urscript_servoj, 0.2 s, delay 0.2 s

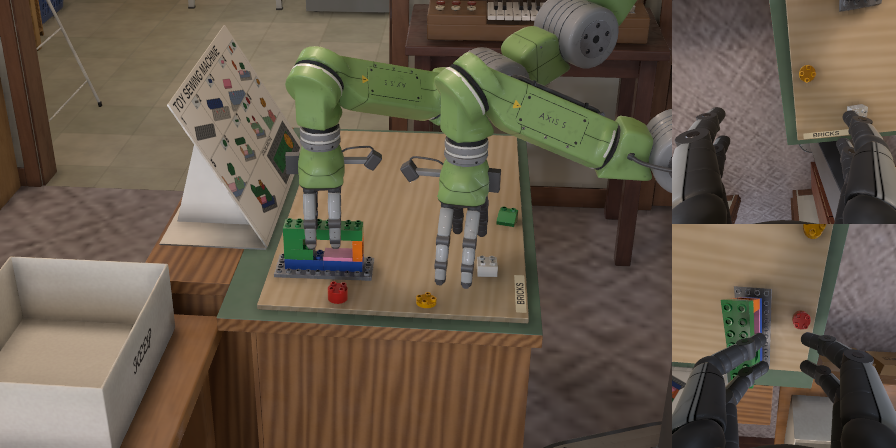R joints -12 38 19 51 126 140 63, 635 -84 113, -1 0 -100, 27 96 0, 38, tips 19 -27 147, 18 27 147, -18 27 147, -18 -27 146. L joints -18 -19 84 49 63 -151 141, 467 72 135, 0 0 -100, -51 -86 0, 126, tips 18 74 147, 18 -74 147, -18 -74 147, -18 74 147. Torso joints 707. Base. Camera 968 1285 891, -22 -85 -48, -97 26 -2
servoj([-0.2043, 0.6679, 0.3374, 0.8951, 2.1912, 2.4516, 1.1016]) # right
rq_move(178) # right
set_thumb([0.019, -0.027, 0.147]) # right
set_index([0.018, 0.027, 0.147]) # right
set_middle([-0.018, 0.027, 0.147]) # right
set_ring([-0.018, -0.027, 0.146]) # right
servoj([-0.3154, -0.3391, 1.4715, 0.8602, 1.0972, -2.6408, 2.4529]) # left
rq_move(0) # left
set_thumb([0.018, 0.074, 0.147]) # left
set_index([0.018, -0.074, 0.147]) # left
set_middle([-0.018, -0.074, 0.147]) # left
set_ring([-0.018, 0.074, 0.147]) # left
set_torso([0.707])
set_base([0.000, 0.000, 0.0000])

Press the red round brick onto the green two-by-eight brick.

servoj([-0.2551, 0.7644, 0.1699, 0.8426, 2.3516, 2.2195, 1.2665]) # right
rq_move(179) # right
set_index([0.018, 0.026, 0.146]) # right
servoj([-0.3154, -0.3412, 1.4726, 0.8614, 1.0977, -2.6408, 2.4532]) # left
set_base([0.000, 0.000, 0.0001])
